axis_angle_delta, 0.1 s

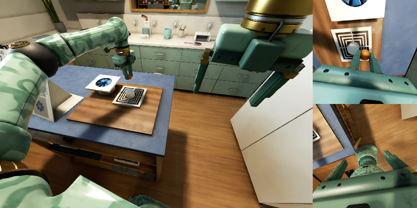R 411 -53 1108, 0 0 -100, 0 -100 0, 110. L 615 352 948, 0 -2 -100, 99 -13 0, 26. Base. Camera 190 28 1262, 64 24 -73, 35 -94 0

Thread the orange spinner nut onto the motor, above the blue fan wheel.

right position: 0.0 0.0 0.0; rotation: -0.49 -0.87 0.04 0.1
left position: -1.5 5.6 -0.1; rotation: 0.03 0.02 1.00 13.5; gripper: 1.6
base: 0.0 0.0 0.0
